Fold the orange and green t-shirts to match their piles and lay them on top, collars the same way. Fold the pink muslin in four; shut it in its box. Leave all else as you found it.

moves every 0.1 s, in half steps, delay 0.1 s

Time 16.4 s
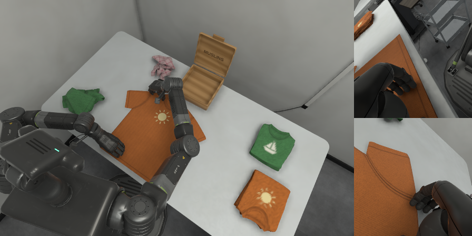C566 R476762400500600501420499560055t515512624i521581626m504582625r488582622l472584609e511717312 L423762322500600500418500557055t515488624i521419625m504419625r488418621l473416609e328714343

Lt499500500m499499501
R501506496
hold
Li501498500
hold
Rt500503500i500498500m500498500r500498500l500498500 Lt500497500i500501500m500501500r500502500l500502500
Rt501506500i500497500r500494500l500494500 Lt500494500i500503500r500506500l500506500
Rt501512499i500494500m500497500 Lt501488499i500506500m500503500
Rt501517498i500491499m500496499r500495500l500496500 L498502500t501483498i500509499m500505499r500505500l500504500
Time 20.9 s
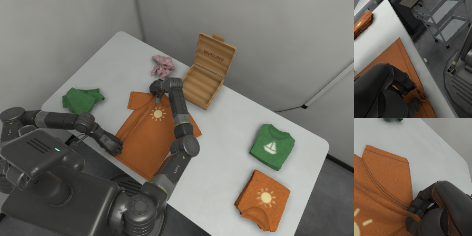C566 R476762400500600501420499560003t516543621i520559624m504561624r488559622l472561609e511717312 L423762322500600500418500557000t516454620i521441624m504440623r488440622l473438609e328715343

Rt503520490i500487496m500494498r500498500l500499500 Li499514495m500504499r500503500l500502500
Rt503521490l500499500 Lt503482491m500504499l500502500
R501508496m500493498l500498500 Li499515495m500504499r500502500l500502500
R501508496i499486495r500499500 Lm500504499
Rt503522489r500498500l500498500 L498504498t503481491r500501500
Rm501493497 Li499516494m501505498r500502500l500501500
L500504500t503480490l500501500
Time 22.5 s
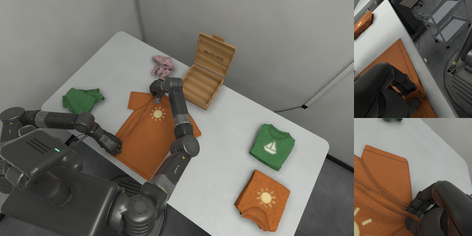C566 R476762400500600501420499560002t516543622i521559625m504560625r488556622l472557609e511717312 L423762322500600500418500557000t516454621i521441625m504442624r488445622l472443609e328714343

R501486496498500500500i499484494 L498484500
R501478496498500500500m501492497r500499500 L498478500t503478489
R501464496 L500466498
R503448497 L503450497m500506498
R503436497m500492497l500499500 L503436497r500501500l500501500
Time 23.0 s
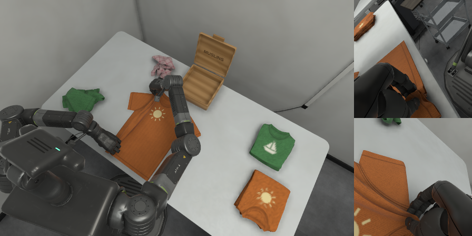C566 R476755399500600500420501560002t516543622i520559625m504560625r488555622l472557609e513715312 L423755322500600500418500557000t515454621i520440625m504442624r488446622l472444609e328712345

R503434497 L503434497i499519492
R503434497 L503434495m500507497
R502432498t503525488 L503434497t504478488
R502432498r500499500 L503434497
R501432496i500483494m501492497 L503434497
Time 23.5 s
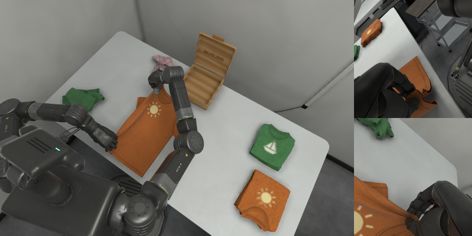C566 R477738399500600500420500560002t516543622i520559625m504559625r488555622l472556609e515708314 L423738322500600500418500557000t514454621i518440625m503443624r488446622l472445609e330704349

R501448496m501491496 L503448497
R500472498 L501474496
Rt503526487i499482493l501499500
R500498498 L500498498
Rr500499500
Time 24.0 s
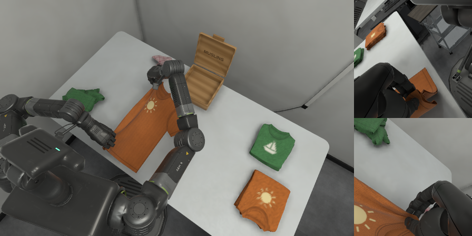C566 R477731399500600499420501560002t517543623i521559625m505559625r488554622l473556609e515704315 L423731321500600500418500557000t514454621i518440625m503443624r488446622l472445609e332701351

Rm500490496
hold
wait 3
R500472498 L500472498
R502444498 L500446498e509466512
R502430498 L501432496
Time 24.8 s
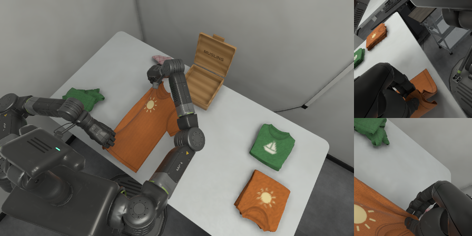C566 R477726399500600500420501560002t517543623i521559626m504559625r488553622l473555609e515702316 L424726321500600500418500557000t514454621i518440625m503443624r488446622l472445609e333698352

R500432498 L501432496
R500432498 L503434497
R500432498e497456512 L503434497500502500500
R502432498e498454510 L501434496
R505432497 L501432496
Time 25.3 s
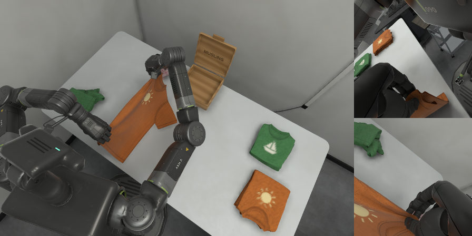C566 R478709399500600499420501560002t517543623i521559626m504559625r488553622l473555609e515691319 L424709321500600500418500558000t514454621i518440625m503443624r488446622l472445609e337689356

R503432497 L501432496
R502432498 L502434498
R500432498 L500434498
R500432498 L501434496
R503432497 L501434496e516456504
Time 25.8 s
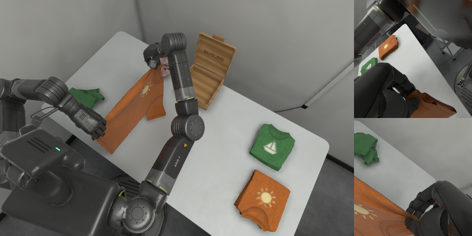C566 R478692399500600499420501560002t517543623i521559626m504559625r488553622l473555609e512680321 L424692321500600500418500558000t514454621i518440625m503443624r488446622l472445609e341679358

R503432497 L503434497
R501432496 L501434496
R500438498 L501438496
R500460498 L501458496
R500484498
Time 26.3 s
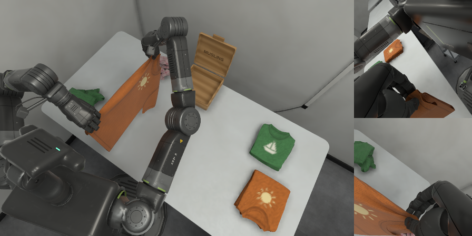C566 R478677399500600499420500560002t517543623i521559626m504559625r488553622l473555609e507668322 L424677320500600500418500558000t514454621i518440625m503443624r488446622l472445609e345669358

hold
hold
hold
hold
hold
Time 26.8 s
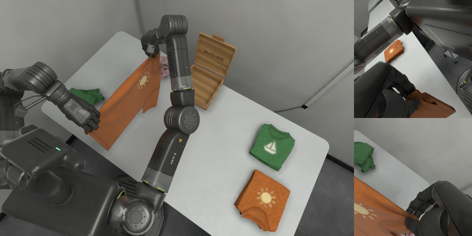C566 R479677399500600499420501560002t517543623i521559626m504559625r488553622l473555609e507668322 L424676320500600500418500558000t514454621i518440625m503443624r488446622l472445609e346669358

hold
hold
hold
hold
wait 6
R520514484 L520516484
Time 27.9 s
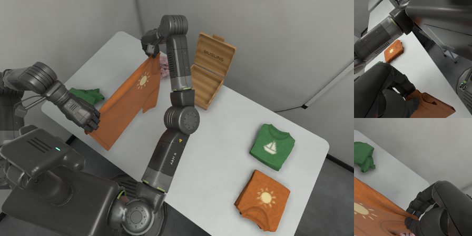C566 R479677399500600499420501560002t517543623i521559626m504559625r488553622l473555609e507668322 L424677320500600500418500558000t514454621i518440625m503443624r488446622l472445609e346669358

R542532471502500500500 L539534472
R556544463 L553542465500500500500
R553542465 L554540463
R549540464e550540468 L550542462500498498500e541504507
R547540466e549538466 L547542466e540506505
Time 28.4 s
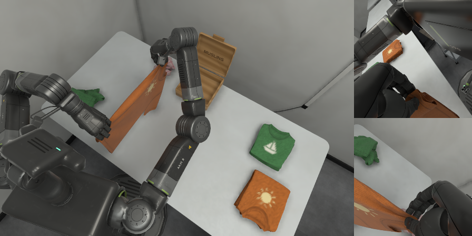C566 R490686392500600501420500560002t517543623i521559626m504559625r488553622l473555609e521681316 L435686313499600500418499557000t514454621i518440625m503443624r488446622l472445609e356671361

R544544467 L544544467e541512507
R544550471 L544550469e546518506
R541550472 L541550472e542518503
R541550472 L539550472e542520503
R540550470 L540550470e545520502
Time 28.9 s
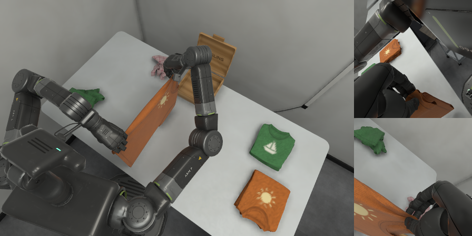C566 R501699384500600500420500560002t517543623i521559626m504559625r488553622l473555609e531691306 L447699306500600500418500557000t514454621i518440625m503443624r488446622l472445609e368674362

R539550472 L540550470e545522500
R539548472 L540550470e546522498
R539550472 L540550470
R539550472 L539550472
R541550472 L539550472
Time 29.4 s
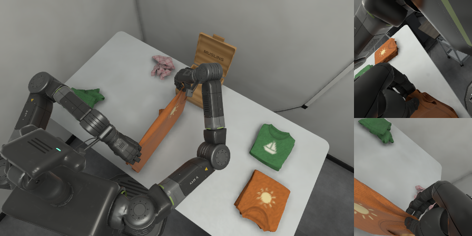C566 R512713377500600500420500560002t517543623i521559626m504559625r488553622l473555609e538700296 L458712298500600500418500557000t514454621i518440625m503443624r488446622l472445609e381680361

R542552471 L542552471
R544554469 L544554467
R544552469 L544554467
R546554468 L544556467
R544554469 L544554469
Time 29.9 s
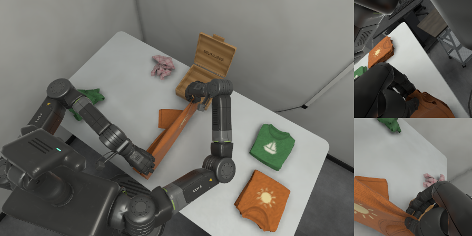C566 R524727370500600500420500560002t517543623i521559626m504559625r488553622l473555609e543707285 L470727290500600500418500557000t514454621i518440625m503443624r488446622l472445609e395687357

R544554469 L544554469
R544552469 L544552469
R544552469 L544552469
R541546472 L541548472e540542470
R536542475 L536542475e532556468
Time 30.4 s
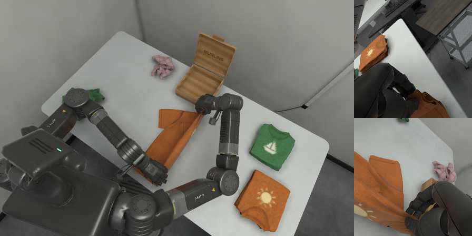C566 R536742362500600500420500560002t517543623i521559626m504559625r488553622l473555609e546711276 L482741282500600500418500557000t514454621i518440625m503443624r488446622l472445609e407697350

R532538477 L532538477e526564465
R532536477 L532536477e525564463
R532536477 L532536477e524560458
R532536477 L532536475e522558456
R529532480 L528532478e518554457
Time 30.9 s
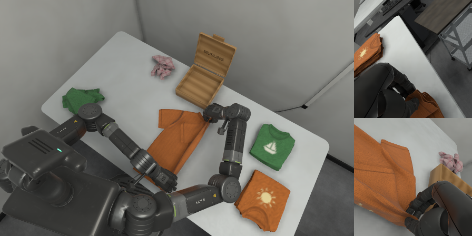C566 R546753356500600500420500560002t517543623i521559626m504559625r488553622l473555609e546713270 L492752276500600500418500557000t514454621i518440625m503443624r488446622l472445609e413713340

R522526483 L522528483e513548462
R518524486 L520524486e511534468
R518522486 L518522486e511530470
R510514490 L510514490e507520479
R503504495
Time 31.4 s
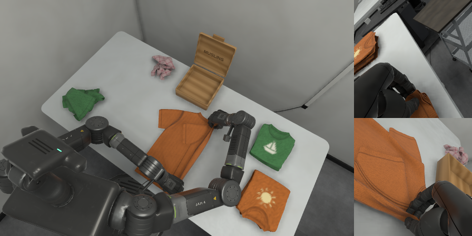C566 R552760352500600500420500560002t517543623i521559626m504559625r488553622l473555609e547715268 L498759272500600500418500557000t514454621i518440625m503443624r488446622l472445609e416722332

L498498500
hold
hold
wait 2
R496496501 L496498499
hold
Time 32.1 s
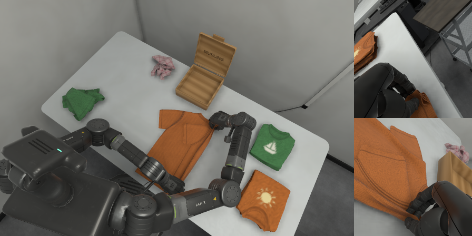C566 R552760351500600500420500560002t517543623i521559626m504559625r488553622l473555609e547714268 L498760272500600500418500557000t514454621i518440625m503443624r488446622l472445609e416722332

L496498499
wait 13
Rt502524488i499483493m500492496 Lt504480490i502518494m501505498l500499500
Rt501513494i499489496m500495498r500502500l499503500 L498498498498500502500t503491496i502512496m501502499r500498500l500497500
R498494500t499493500i500502499m500504499r500510500l499510501 L498496498t501510502i502499499m501494501r500490500l499491500
R498492500t499491502i500501500m500501500r500507500l500507500 L498494498t499512503i500500499m500498501r500494500l500494500
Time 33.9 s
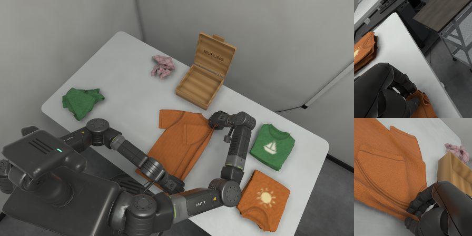C566 R552760352500600500420500560002t516542623i521559625m504559625r488554622l472557609e547714268 L498760272500600499418500557000t516455622i521441626m504442624r488445622l472443609e416722332

R498492500t499485502i500507500m500507500r500508499l500508500 L496492499t499518503i500493500m500492501r500492499l500493500
R498492498t499490502i500504501m500503501l501503500 L496492499t500511502i500496501m500498501r500498500l501497500
R498492498t499490500i500508500m500507500r500508500l500508500 L498494500t500509500i500493500m500493500r500493500l500493500
R498492500t500499500i500501500m500501500r500503500l500502500 L498494500t500501500i500499500m500499500r500498500l500497500
R498492500t500495500i500506500m500506500r500507500l500507500 L498492500t500505500i500494500m500494500r500493500l500493500
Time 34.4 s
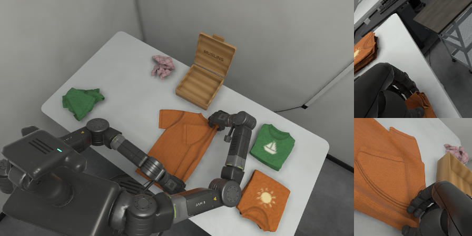C566 R552759352500600500420500560025t515526625i521566625m504566625r487566621l472568609e547714268 L498758272500600499418500557023t515472625i521435625m504435625r488435622l472433609e416722332

R496492499t500499500i500502500m500502500r500502500l500502500 L498490500t500501500i500498500m500498500r500498500l500498500
R497482497t500495500i500505500m500505500r500505500l500505500 L498482500t500506500i500494500m500494500r500494500l500494500
R498470498t500499500i500501500m500501500r500501500l500501500 L496472501t500501500i500499500m500499500r500499500l500499500
R498462498t500496500i500504500m500504500r500504500l500504500 L496464501t500505500i500496500m500496500r500495500l500496500
R498462500t500498500i500502500m500502500r500502500l500502500 L496464501t500502500i500498500m500499500r500498500l500498500
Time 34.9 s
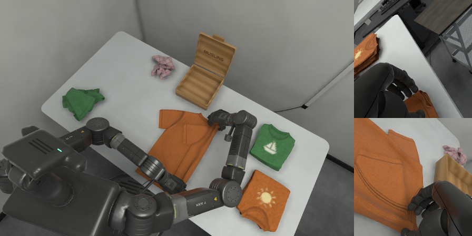C566 R552755352500600500420500560033t515523625i521571625m504571625r487571621l472573609e547712268 L498754272500600499418500557032t515477625i521430625m504430625r488429622l472427609e417719333

R498462500t500496500i500503500m500503500r500503500l500504500 L496464499t500504500i500496500m500496500r500496500l500496500
R496464499t500498500l500502500 L491466502t500502500i500498500m500498500r500499500l500498500
R481464502t500498500i500502500m500502500r500502500l500502500e506486499 L469468520t500503500i500498500m500497500r500498500l500497500e484466533
R466466507500502500500t500498500i500502500m500502500r500502500l500501500 L446472539r500498500e460458557
R457466509500506500500l500502500 L432476548i500498500m500498500e446450566
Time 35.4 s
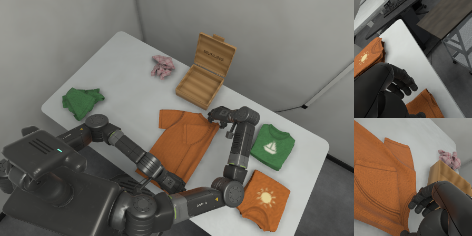C566 R550746352500600500420500560040t515520625i521574625m504574625r487575621l472577609e549709268 L494746275500600500418500557040t515481625i521426625m504425626r488426622l472423609e413713340

R457468509500506500500t500498500i500502500m500502500r500502500 L432476548t500502500i500498500r500498500l500498500e442458557
R457466509500504500500 L434476546m500499500e439462550
R457466509500504500500t500498500i500502500m500502500r500502500l500502500 L434476546t500502500i500498500m500499500r500498500e436454549
R457468509500506500500i500501500m500501500r500501500 L432476546i500499500m500499500e433458542
R457468509i500501500m500501500r500501500 L432474546t501502500i500499500m500498500l500499500
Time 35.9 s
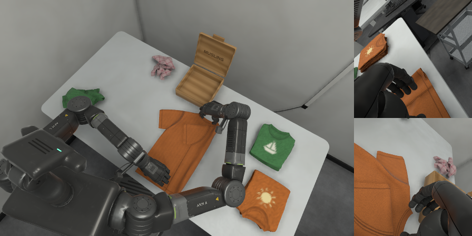C566 R539738355500600500423500564045t514517625i521577625m504577625r487577621l472579609e549708269 L476740288500600499418500557045t514483625i521423625m504424626r488423622l472421610e396702354

R457466509502504500500 L432476546i500499500r500499500
R457466507500504500500t501498500i500501500m500501500r500501500l500501500 L434478548r500499500l500498500
R457466509500506500500i500501500m500501500r500501500 L434476548t500501500i500499500
R457466509i500502500m500502500r500502500l500502500 L434476546t500501500i500498500m500499500r500498500
R457468509500504502500t500499500 L434476546
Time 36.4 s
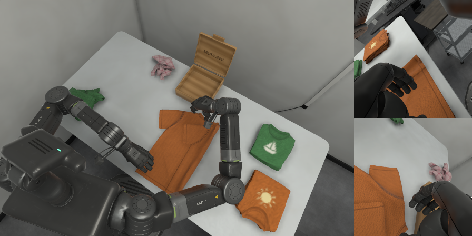C566 R528730357500600500426500567048t515515625i521578625m504578625r487579621l472581609e548708272 L459734301500600499418501557048t515485625i521422625m504422626r488421622l472419610e374698360

R461468508500504500500 L436476545t500501500i500499500r500499500
R474480504500504500500 L459484528
hold
R498498498
L500500498
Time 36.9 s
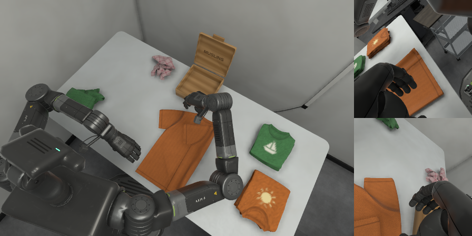C566 R522725359500600500428500569050t515515625i521579625m504580625r487580621l472582609e548707274 L449730308500600499418500557050t515485625i521421625m504421626r488420622l472419610e363696360

hold
hold
hold
R496496499 L496498499
hold
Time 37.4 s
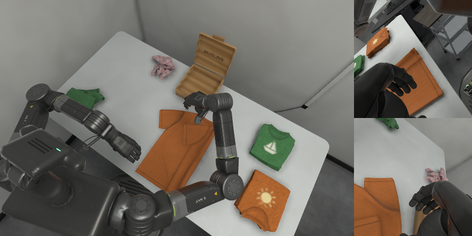C566 R522725359500600500428500569050t515515625i521579625m504580625r487580621l472582609e548707274 L449730308500600499418500557050t515485625i521421625m504421626r488420622l472419610e363696360

L498498500
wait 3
R473518508500496500500t500503500i500499500m500499500r500499500l501498500 L506514491t500499500i500501500m500501500r500501500l501501500
R449536517500492500500t500508499i500496500m500498500r500497500l501497500 L514530483t500497500i500503500m500503500r500503500
R438548521500490500500t500501500i500499500m500499500 L517538477t500496500i500502500m500501500l500502500
R438546519500490498500t500506499i500496499m500498499r500496500l500497500 L517536477502498498500t500491499i500504500m500503499r500504500l500503500
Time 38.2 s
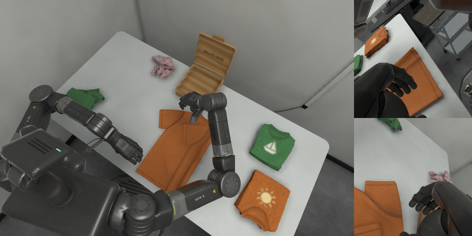C566 R514731362500600500425500566043t515519624i521577625m504578625r487578621l473579609e545711278 L452736306499600499418500557045t515483625i521423625m504423626r488422622l473420610e367700360

R436546518500490498500t500499500i500498500m500498500r500498500l500499500 L517536477t500499500i500501500m500501500r500502500
R438542519502492500500t500503500m500499500r500497500l500497500 L517534477t500494499i500504499m500503499r500503500l500503500
R438546521502492500500t500509499i500495500m500497500 L519536478t500501500i500502500m500502500l500501500e524520493
R440546521500490500500t500502500i500497500m500496500r500497500l500497500 L519536480500498500500t500497500m500501500r500503500l500503500
R440544521500490500500t500502500m500499500l500498500 L517536479t500492499i500504500m500502500
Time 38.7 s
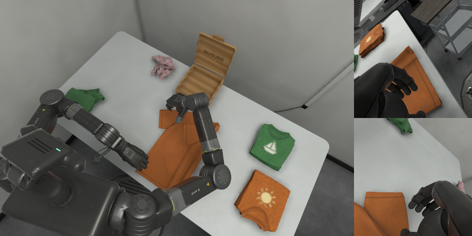C566 R498744367500600500419500559033t515525624i521572625m504575625r487574621l473576609e538717284 L457746300500600500417500556037t515478624i521426625m504426625r488426622l472423610e373705358

R440544519500492500500t500505499i500496499m500497499r500498500l500498500 L517536479500498498500t500501500i500499500m500500501r500502500l500503500
R458536515t500498500i499500500m500501500 L509530486t500497500i500503500m500502500
R475528509502498500500t500502500i500498500m500499500r500499500l500499500 L501526494t500503501i500501500r500501500
R484524507t500496501i500501501m500499501 L498524498t500499500i500501500
R484522507t500500501m500500501r500499500l500499500 L498522500t500494499i500503500m500502500r500501500l500501500
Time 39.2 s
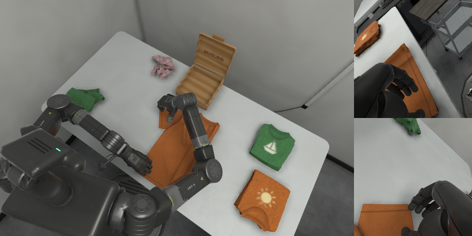C566 R488754371499600500417499556031t515525624i521570625m504573625r487572621l473574609e532722289 L459754298500600500417500555033t515476624i521429625m504428625r488428622l472426610e376711355

R484522509500500498500t500505500i500497500m500499500 L498524500t500499500i500500501m500501500
R486522507t500499500i500499500 L498524500t500496500i500502500m500501500
R491522504m500497500 L498522500t500505501i500499500m500501500
R496520501 L498520500
R498512498i500501500 L498512498t500504500i500499500
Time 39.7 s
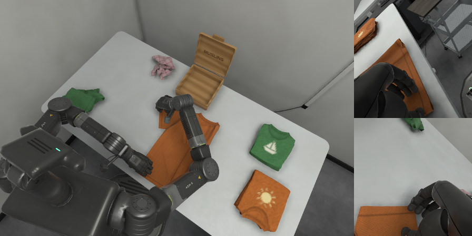C566 R486760373500600500417500555031t515524624i521569626m504571625r487571621l473573609e530725290 L459760298500600500417500555031t515475624i521430625m504429625r488429622l472427610e375715354

L498504500
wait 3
R498498500
hold
R498498500 L500496498
hold
hold
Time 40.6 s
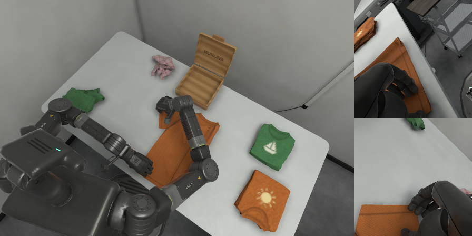C566 R486761373500600500417500556032t515523624i521570626m504570626r487571621l473573609e530725289 L460761298500600500416500555032t515477624i521429625m504430625r488429622l472427610e375715354

hold
R498498500
R498500500 L498500500
R498502500 L498504500
R498504498 L498506500
R498504498 L498506500
R498506500 L498504500
R498506500 L498506500
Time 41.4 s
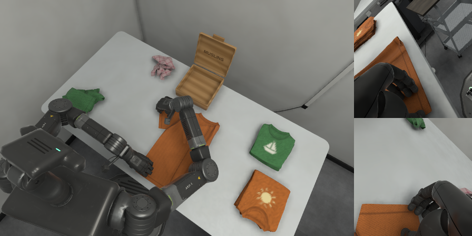C566 R486762373500600501417500556032t515524624i521570625m504570625r487571621l473573609e529725289 L460762298500600500417500555032t515477624i521430625m504430625r488429622l472427610e374716353

hold
R500506498m500501500
hold
Ri500501500 L496504499
Lm500499501
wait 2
Rr500497500l500497500 L498504500r500503500l500503500
Rt500506499i500497500m500499500r500494500l500494500 Lt500494499i500503500m500501500r500506500l500506500
R501504496t501515497i500493499m500496499 L500504498t501485497i500507499m500504499
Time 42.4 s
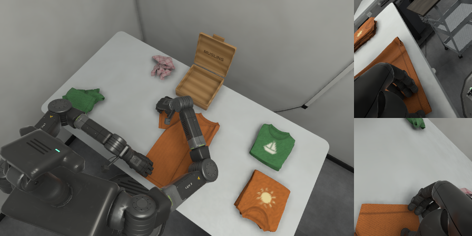C566 R486762373500600501417500556032t515523624i521570625m504570625r487569621l473572609e529725289 L460762298501600500416501555031t515476624i521430625m504430625r488431622l472429610e374716353

R503504497t502526492i500487497m500493498 Lt502475492i500513497m500507498
R503504495t503528489i499484495m500491497r500498500l500498500 L500504498t503472489i499516495m500509497r500502500l500502500
Rt502520492i499487496m500492498r500497500l500497500 L501502496t502480492m500508498r500503500l500503500
R501502496m500494499r500496500l500496500 L501502496i499509497r500504500l500504500
R503502497t502511496i500490497r500496500l500496500 L501502496i500510497m500505499r500504500l500504500
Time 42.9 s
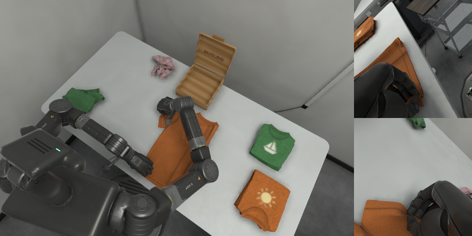C566 R487763373500600500417500556000t516546618i520559623m504560622r487563621l472566609e530726289 L461763297501600500416500555000t516454618i520440623m504439623r488437622l472435610e375716353

R503504497t502512495i500488497m500496500r500496500l500496500 L501504496t502488495i500512497m500505499r500504500l500504500
R503504497t502513495r500497500l500496500 L501504496t502487495m500506499
R503506495t502514494i500486496m500496500r500497500l500496500 L501504496t502486494i500513496r500502500l500502500
Rt502515493i500485495m500496499r500497500l500497500 Lt502485493i500513495m501506498r500502500l501502500
R504508493t502515493i499484495m501495499r500497500l500497500 L501506496t502484493i499515495m501507498r500503500l501503500
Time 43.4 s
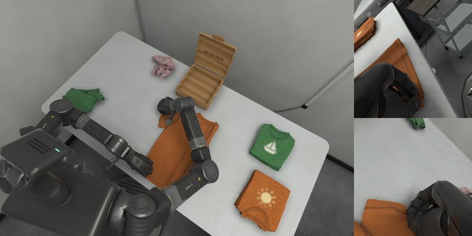C566 R487762373500600501417499556000t516548619i521560624m504556623r487558621l472559609e530726288 L461762297501600500416501555000t517454619i521440624m504441624r488441622l472439610e376716353

R506508493t502516492r500497500 L501504496
Ri498484494m501495498r500497500l500498500 L501504496
R503506497t503517492i499483494m500494498l500498500 Lt502483492i500516494m500507497r500502500l500501500
R503506497r500498500 Lt502482491l500501500
Rt503517491 Lm500507497
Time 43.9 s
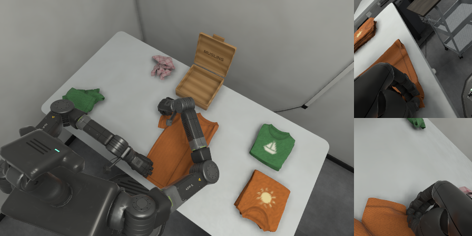C566 R488762372500600501417499555000t516548620i520559625m504555624r487553622l472556610e530725288 L462762296501600500417501555000t517454620i522440625m504442624r488445622l473443610e377717353

Rt503519491i500482493m500493498r500498500l500498500 Ll500501500
Rt503519490 Lm500507497
Rm501493497
Ri497482493r500499500l501498500 Li498517494l500501500
Rm501492496r500499500 Lm501507497r500501500
Rt503517491 Lt501481491
